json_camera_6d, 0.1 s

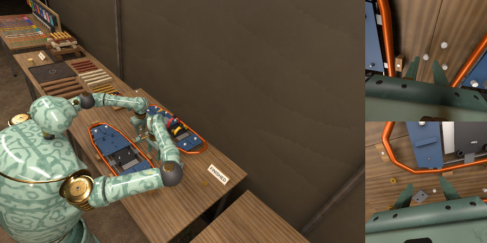R -147 168 1171, -13 77 62, -67 -53 52, 64. L -265 61 1418, -12 77 62, 74 -35 58, 33. Base. Camera 1829, 12 -77 -62
{"right": {"position": [-0.147, 0.168, 1.171], "rotation": [-0.732, 0.349, -0.585, -0.670, -0.527, 0.523], "gripper": 0.064}, "left": {"position": [-0.265, 0.061, 1.418], "rotation": [-0.663, -0.532, 0.527, 0.739, -0.349, 0.577], "gripper": 0.033}, "base": [0.000, 0.000, 0.000]}

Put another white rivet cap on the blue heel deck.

{"right": {"position": [-0.147, 0.168, 1.171], "rotation": [-0.732, 0.349, -0.585, -0.670, -0.527, 0.523], "gripper": 0.064}, "left": {"position": [-0.266, 0.072, 1.426], "rotation": [-0.663, -0.532, 0.527, 0.739, -0.349, 0.577], "gripper": 0.033}, "base": [0.000, 0.000, 0.000]}
